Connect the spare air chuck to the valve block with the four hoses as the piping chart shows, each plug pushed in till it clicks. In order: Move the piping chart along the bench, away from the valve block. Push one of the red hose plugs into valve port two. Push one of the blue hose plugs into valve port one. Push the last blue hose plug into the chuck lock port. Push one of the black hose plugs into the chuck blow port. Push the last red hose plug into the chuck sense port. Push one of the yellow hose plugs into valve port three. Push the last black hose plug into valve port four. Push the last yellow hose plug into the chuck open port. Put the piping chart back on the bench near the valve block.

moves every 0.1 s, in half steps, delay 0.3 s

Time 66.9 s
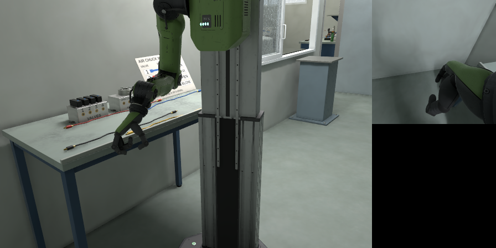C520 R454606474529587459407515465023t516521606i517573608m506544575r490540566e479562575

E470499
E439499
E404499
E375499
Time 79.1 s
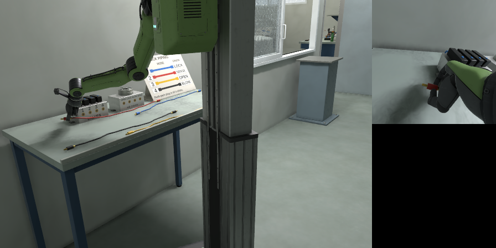C520 R349616601470595492472499596002t518534606i518558608m506544564r490541557e443553586

hold
hold
hold
hold
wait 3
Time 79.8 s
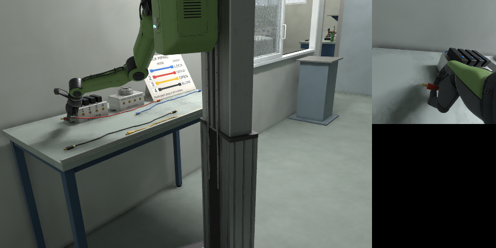C520 R349616601470595492472499596003t518533606i518558607m506545563r490544555e443553586

hold
hold
hold
hold
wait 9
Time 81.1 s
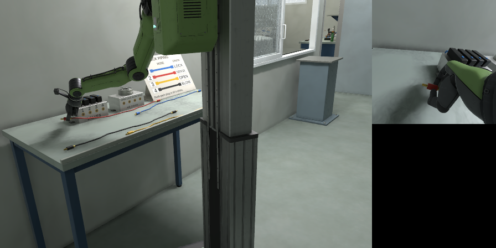C520 R349616601470595492472499596003t518533606i518558607m506545563r490544555e443553586

Rt499504497i501493496
hold
hold
R511484501500508500500
R523468503501518498500
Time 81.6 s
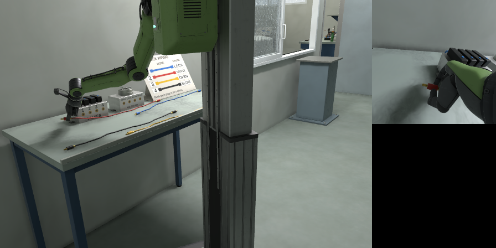C520 R349616601470595492472499596003t518533606i518558607m506545563r490544555e443553586

R532458503501528498500
R535458502501534498500t500505498
R536462504501538498500t500506497i502491495
R539468508501540498500t500508496i502490494
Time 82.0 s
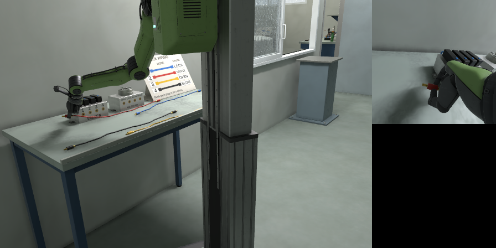C520 R351612601470595494478499597003t518534606i518558607m506545563r490544555e444553587

R543480512504538497500t500510495i502489494
R547490519504538497500t501511494i502488493
R547502523504538497500t502513493i503487492
R545510527503538499500t501511494i502488493
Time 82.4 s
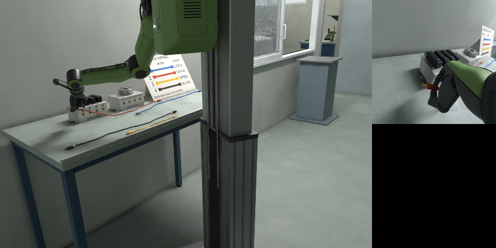C520 R359604603470595504507498600003t517533606i519558607m506545563r490544555e445551589

R542518527504538500500t501512494i503487493
R542520527504538500500t501508496i500491495
R540522527504538500500t502504498i496495497
R539522530506538501500
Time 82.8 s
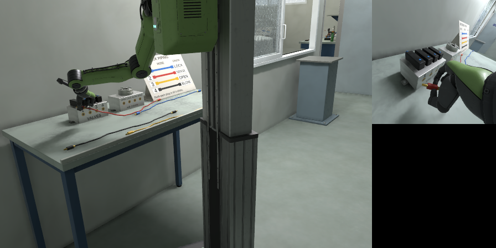C520 R368605608473595514533496594002t517534606i524557606m506545563r490544555e446551590

R534528535506538501500t501504498
R526534537505536503500
R506536534502524505500
R489532526497512505500
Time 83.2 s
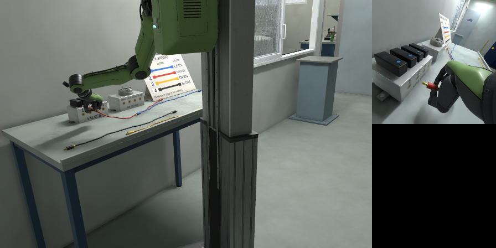C520 R376609614477595523554493584003t518534606i519558607m506545563r490544555e445552589

R488518514t500506496i501493496
R496506504499500502500t501508496i502491496
Rt500507496i501492496
R500498500t500504498i501494498
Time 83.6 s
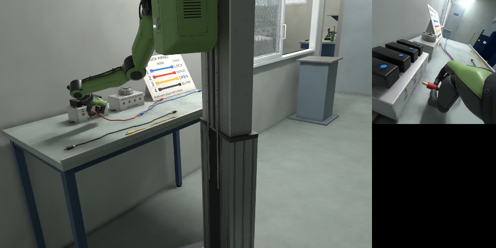C520 R377617621479594527569495572003t518533607i519558607m506545563r490544555e441552586

Ri501494497
hold
hold
hold
